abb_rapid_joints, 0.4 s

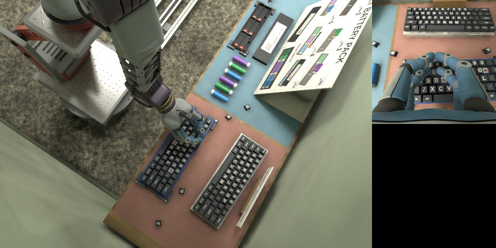R joints 18 51 136 -14 -52 86, 705 -112 55, 70 -2 -71, -2 -100 2, 0, tips 18 -4 146, 18 9 146, -18 13 148, -18 -14 147. Torso joints 546. Camera 771 -305 926, -13 23 -97, 84 54 2
MoveAbsJ [17.8,51.1,136.0,-14.3,-51.6,86.2], vmax, fine, tool0;
g_MoveTo 0.0;
Set_thumb [18.4,-4.3,146.4];
Set_index [18.4,9.0,146.4];
Set_middle [-18.4,12.7,147.5];
Set_ring [-18.4,-13.7,146.9];
Set_torso [546.1];

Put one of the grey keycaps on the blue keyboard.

MoveAbsJ [17.8,51.3,135.9,-14.3,-51.7,86.2], vmax, fine, tool0;
g_MoveTo 13.6;
Set_thumb [18.4,-15.9,146.5];
Set_index [18.4,16.1,146.3];
Set_middle [-18.4,15.8,146.5];
Set_ring [-18.4,-15.7,146.9];
